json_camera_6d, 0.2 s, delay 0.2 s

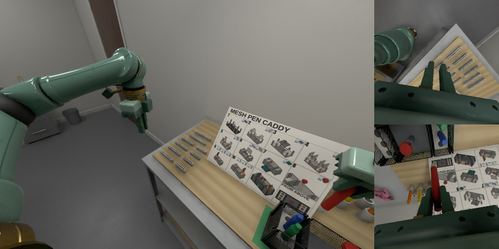R 364 148 284, 24 61 76, -77 -35 53, 16. L -163 13 462, 0 83 56, 22 -54 81, 13. Base. Camera 548, 0 -83 -56
{"right": {"position": [0.364, 0.148, 0.284], "rotation": [-0.587, 0.712, -0.385, -0.772, -0.351, 0.529], "gripper": 0.016}, "left": {"position": [-0.163, 0.013, 0.462], "rotation": [-0.976, -0.125, 0.179, 0.218, -0.544, 0.810], "gripper": 0.013}, "base": [0.000, 0.000, 0.000]}

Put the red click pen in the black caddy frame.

{"right": {"position": [0.323, 0.170, 0.308], "rotation": [-0.649, 0.677, -0.347, -0.716, -0.388, 0.581], "gripper": 0.000}, "left": {"position": [-0.163, 0.013, 0.463], "rotation": [-0.976, -0.124, 0.179, 0.218, -0.544, 0.810], "gripper": 0.013}, "base": [0.000, 0.000, 0.000]}
